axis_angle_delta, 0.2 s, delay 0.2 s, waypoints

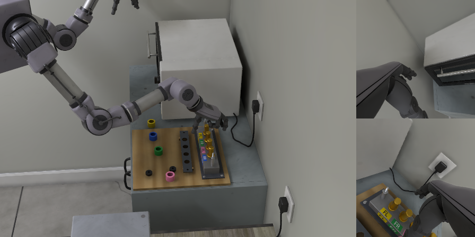R 572 -491 106, 0 0 -100, 94 -34 0, 96, tips 15 -12 123, 26 105 124, 5 106 126, -11 40 66, -27 38 60. L 616 192 328, 0 0 -100, -100 0 0, 96, tips 15 12 123, 26 -105 124, 5 -106 125, -16 -106 122, -40 -102 103. Base. Camera -442 -1766 1354, 45 66 -59, 82 -57 0

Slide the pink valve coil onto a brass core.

right position: -0.7 -0.1 1.0; rotation: -0.85 0.31 0.42 0.5; gripper: 9.3; thumb: 0.0 0.6 0.1; index: -0.1 -0.8 0.1; middle: 0.0 -0.7 -0.1; ring: 0.0 0.0 0.0; little: 0.0 0.0 -0.1
base: 0.0 0.0 0.0
